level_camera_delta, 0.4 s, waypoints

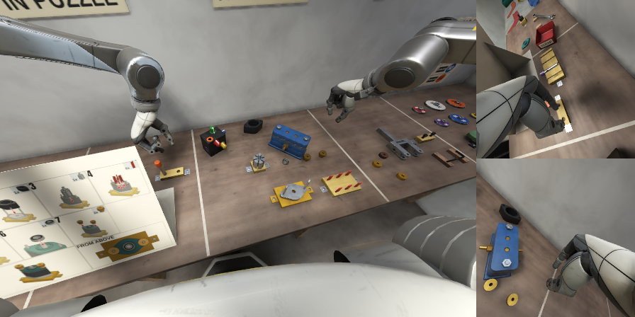R 336 347 461, 14 99 4, -29 0 96, 13, tips 15 30 134, 17 72 135, 7 47 80, -11 43 71. L -241 393 358, 35 93 7, 84 -35 42, 12, tips 15 -31 134, 17 -71 136, 7 -47 80, -11 -43 71. Base. Head -9 52. Camera 1366, 0 79 61, 100 0 0

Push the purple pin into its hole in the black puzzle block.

R500500500500500500499t500500500i500500500m500500500r500500500 L359502418500517498499t500500500i500500500m500500500r500500499 B500500500 E500499
